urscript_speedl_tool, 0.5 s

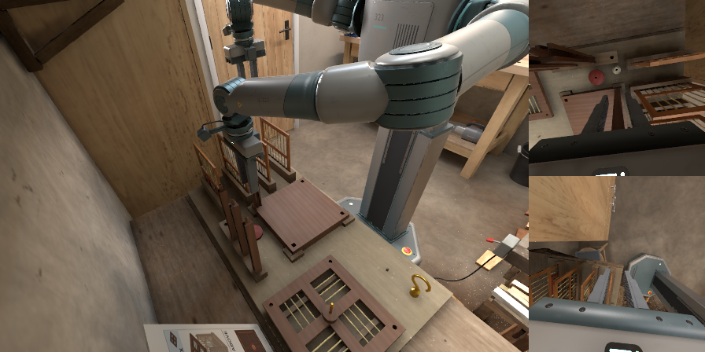R -84 355 879, 0 100 0, 83 1 55, 32. L -87 474 522, 0 100 1, -54 0 84, 40. Base. Camera 623, -6 65 76, 100 9 0

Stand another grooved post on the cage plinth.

speedl(in_tool([-0.001, 0.000, 0.000, 0.00, 0.00, 0.00]), a=5) # right
rq_move(191) # right
speedl(in_tool([0.089, -0.105, 0.008, -0.01, 0.01, -0.02]), a=5) # left
rq_move(176) # left
set_base([0.000, 0.000, 0.000])
